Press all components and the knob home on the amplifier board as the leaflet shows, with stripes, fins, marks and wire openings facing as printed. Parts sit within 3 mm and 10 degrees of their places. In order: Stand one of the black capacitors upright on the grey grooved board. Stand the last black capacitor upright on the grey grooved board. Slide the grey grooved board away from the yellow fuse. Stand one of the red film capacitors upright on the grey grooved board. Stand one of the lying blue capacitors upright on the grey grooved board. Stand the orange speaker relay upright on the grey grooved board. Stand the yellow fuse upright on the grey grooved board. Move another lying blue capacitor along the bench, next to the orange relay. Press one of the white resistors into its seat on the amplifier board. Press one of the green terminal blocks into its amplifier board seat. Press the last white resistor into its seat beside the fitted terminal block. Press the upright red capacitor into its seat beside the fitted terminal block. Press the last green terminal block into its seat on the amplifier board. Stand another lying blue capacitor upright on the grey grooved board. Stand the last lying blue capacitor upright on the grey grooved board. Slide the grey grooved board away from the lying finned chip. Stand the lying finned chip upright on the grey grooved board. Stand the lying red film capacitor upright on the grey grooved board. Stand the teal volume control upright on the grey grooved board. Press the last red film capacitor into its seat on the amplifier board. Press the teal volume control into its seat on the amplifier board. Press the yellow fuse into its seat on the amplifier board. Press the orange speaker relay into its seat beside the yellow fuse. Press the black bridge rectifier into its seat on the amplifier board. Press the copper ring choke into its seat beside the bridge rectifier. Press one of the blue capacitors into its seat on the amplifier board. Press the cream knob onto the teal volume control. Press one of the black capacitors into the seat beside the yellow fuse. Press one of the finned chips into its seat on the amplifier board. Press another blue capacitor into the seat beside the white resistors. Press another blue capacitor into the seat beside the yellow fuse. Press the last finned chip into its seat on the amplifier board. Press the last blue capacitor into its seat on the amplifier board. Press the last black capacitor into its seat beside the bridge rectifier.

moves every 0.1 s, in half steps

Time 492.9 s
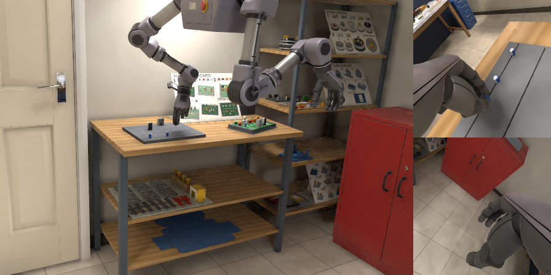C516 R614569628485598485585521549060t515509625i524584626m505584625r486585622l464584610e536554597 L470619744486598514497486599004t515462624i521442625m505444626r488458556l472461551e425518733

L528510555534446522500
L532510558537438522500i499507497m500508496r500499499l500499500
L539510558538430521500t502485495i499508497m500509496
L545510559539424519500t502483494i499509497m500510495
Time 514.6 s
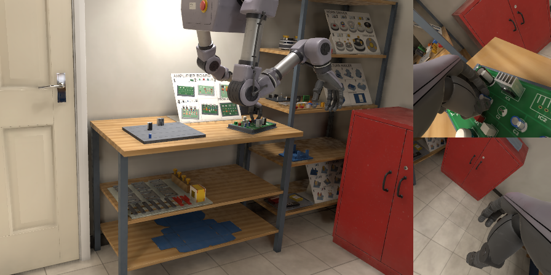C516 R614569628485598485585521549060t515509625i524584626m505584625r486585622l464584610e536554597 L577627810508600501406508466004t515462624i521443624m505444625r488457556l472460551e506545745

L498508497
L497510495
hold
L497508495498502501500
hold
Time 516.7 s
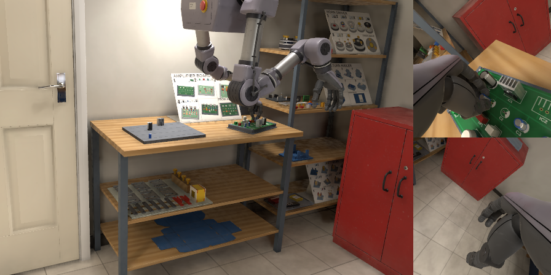C516 R614569628485598485585521549060t515509625i524584626m505584625r486585622l464584610e536554597 L577624809508600501406508466004t515463624i521443625m505444625r488457556l472460551e503545745

L507514503501500506500
L505514501
L503510501
hold
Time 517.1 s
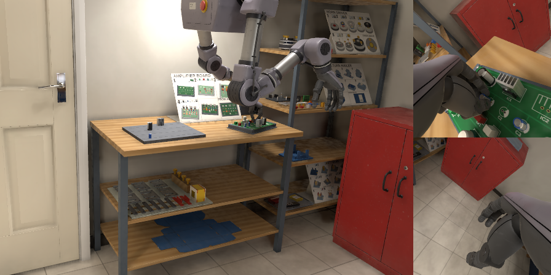C516 R614569628485598485585521549060t515509625i524584626m505584625r486585622l464584610e536554597 L577627810505600501406505466004t515463624i521443625m505444625r488457556l472460551e507544745

L502504499
L499506498
hold
L496510498
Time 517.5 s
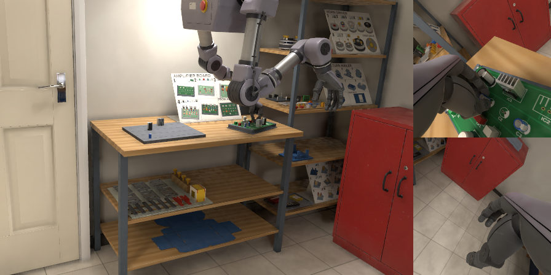C516 R614569628485598485585521549060t515509625i524584626m505584625r486585622l464584610e536554597 L577627810505600502406506467004t515463624i521443625m505444625r488457556l472460551e508544745

L495512496
L494512494
L496512493
L496512493
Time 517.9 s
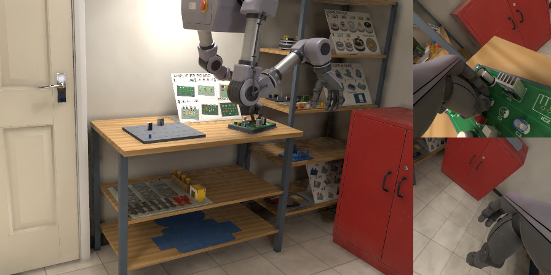C516 R614569629485598485585521549060t515509625i524584626m505584625r486585622l464584610e536554597 L577627810506600502406506467004t515462624i521443625m505444624r488457556l472460551e508544745

hold
hold
hold
L493510492t503484494i499510495m500507497
L492512491
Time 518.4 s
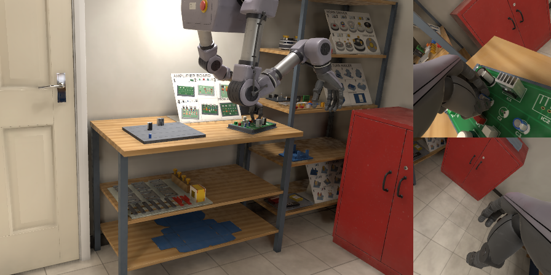C516 R614569629485598485585521549060t515509625i524584626m505584625r486585622l464584610e536554597 L577627810506600502406506467004t515463624i521443625m505444624r488457556l472460551e508544745

L492516491
hold
L495516491
hold
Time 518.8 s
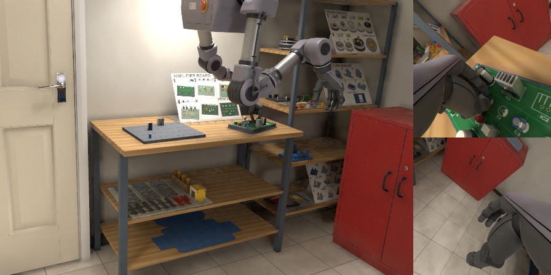C516 R614569629485598485585521549060t515509625i524584626m505584625r486585622l464584610e536554597 L577628810506600502406506467004t515462624i521444624m505444625r488457556l472460551e508544745

hold
Li499508497
hold
Lt503481493i499510497m500509496
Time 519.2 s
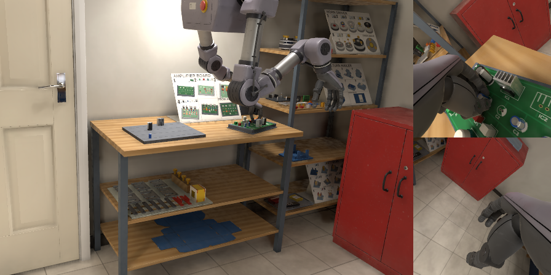C516 R614569629485598485585521549060t515509625i524584626m505584625r486585622l464584610e536554597 L577629810506600502406506467004t515462624i521444624m505444625r488457556l472460551e508544745

L497510495t503479492i499511496m500511495
hold
L496514493
L494516494t503479491
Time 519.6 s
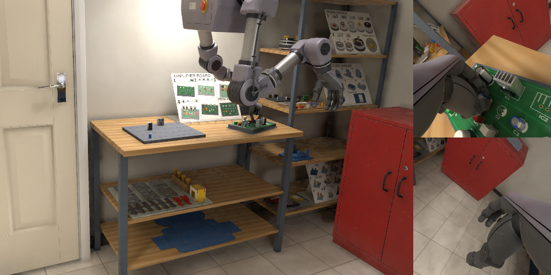C516 R614569629485598485585521549060t515509625i524584626m505584625r486585622l464584610e536554597 L577629810506600502406506467003t515462624i521444624m505444625r488457556l472460551e508544745

L493518492
L492518491
hold
L492518491
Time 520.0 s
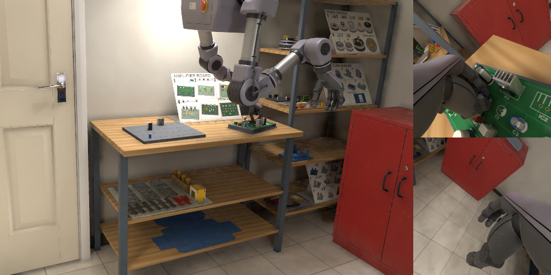C516 R614569629485598485585521549060t515509625i524584626m505584625r486585622l464584610e536554597 L577629810506600503406507467003t515462624i521444624m505444625r488457556l472460551e508544745

hold
L493516492
L495508496
L500502500t502484494i499508497m500508496
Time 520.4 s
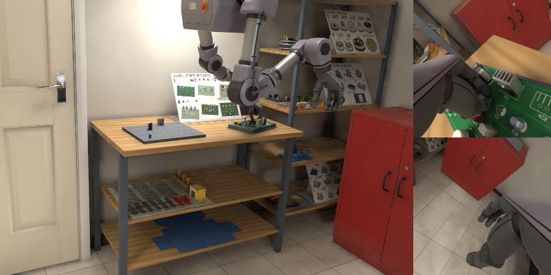C516 R614569629485598485585521549060t515509625i524584626m505584625r486585622l464584610e536554597 L577629810506600503406507467003t515462624i521444624m505444625r488457556l472460551e508544745

L500500500t501494498i500503499m500503498
Lt500501500i500499500m500499500
hold
Li500499500m500499500
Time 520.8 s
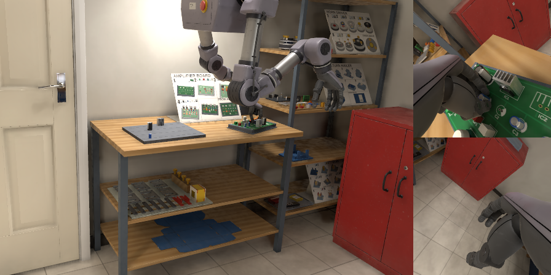C516 R614569628485598485585521549060t515509625i524584626m505584625r486585622l464584610e536554597 L577629810505600502406506467007t515465624i521442625m505444625r488457556l472460551e509544746

Lt500500499m500498500
Lt500502500i500498500m500496500
hold
Lm500495501
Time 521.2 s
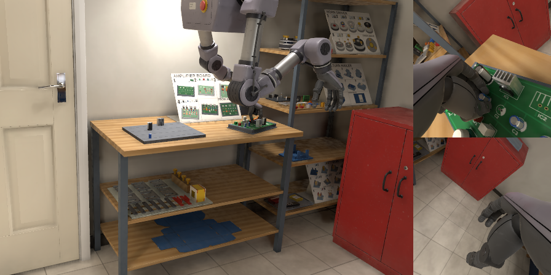C516 R614569628485598485585521549060t515509625i524584626m505584625r486585622l464584610e536554597 L577629810505600502406506467011t515467624i522440625m505442624r488457556l472460551e509544746

hold
Lm500495502
hold
Lm500494502
L503500501
L503494501
L503484501
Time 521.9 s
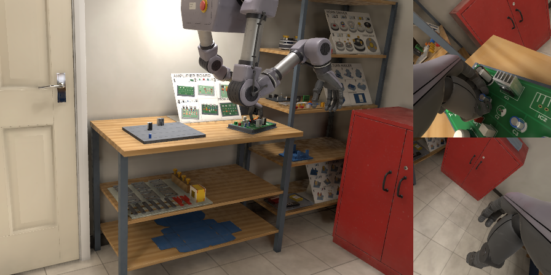C516 R614569628485598485585521549060t515509625i524584626m505584625r486585622l464584610e536554597 L577628810505600502406506466013t515467624i522440625m505438626r488457556l472460551e508544745

L500468500
L498458501i500501500m500501499r500501502l500501502
L494468506m500502499r500502503l500501503
L490488511t500501500i500499500r500501505l501502505
